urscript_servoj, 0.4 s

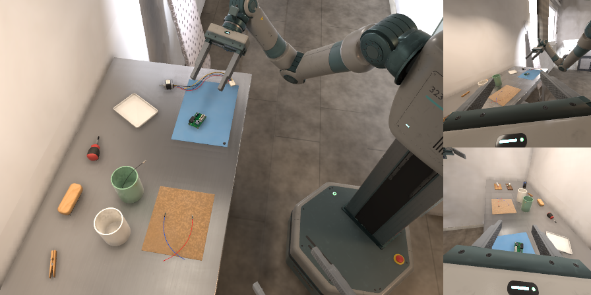R joints -7 37 61 123 -91 94 -27, 433 -539 1088, 80 39 -46, 44 -90 1, 84. L joints 44 20 -19 90 -68 81 -52, 626 29 1150, -12 -99 -7, -99 12 1, 128. Torso joints 751. Camera 834 91 1851, -32 -45 -83, -81 58 0
servoj([-0.1170, 0.6525, 1.0718, 2.1445, -1.5841, 1.6464, -0.4783]) # right
rq_move(89) # right
servoj([0.7746, 0.3442, -0.3235, 1.5625, -1.1918, 1.4063, -0.9124]) # left
rq_move(0) # left
set_torso([0.751])

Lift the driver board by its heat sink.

servoj([-0.1663, 0.6294, 0.9311, 2.0102, -1.7481, 1.6219, -0.6398]) # right
servoj([0.7741, 0.3440, -0.3236, 1.5620, -1.1919, 1.4064, -0.9134]) # left
